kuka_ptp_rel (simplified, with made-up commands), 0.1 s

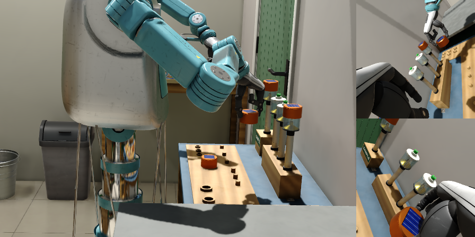R joints 52 35 -70 126 30 -82 53, 397 -65 1004, -1 -1 -100, 89 45 -1, 33, tips 15 14 124, 15 79 125, 6 44 63. L joints 28 101 -51 130 126 -18 -54, 343 293 1063, 17 -20 -97, -60 76 -26, 6, tips 15 -32 124, 16 -62 126, 6 -43 74. Torso joints 412. Base. Camera 133 -1652 1404, 3 97 -26, 100 -2 3

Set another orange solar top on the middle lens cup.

R: PTP_REL {A1 2.86, A2 -1.31, A3 1.35, A4 -2.00, A5 3.12, A6 -0.65, A7 -1.51}
R: GRIP(17.8)
L: PTP_REL {A1 0.08, A2 0.08, A3 0.02, A4 0.04, A5 0.09, A6 -0.05, A7 0.00}
L: GRIP(5.8)
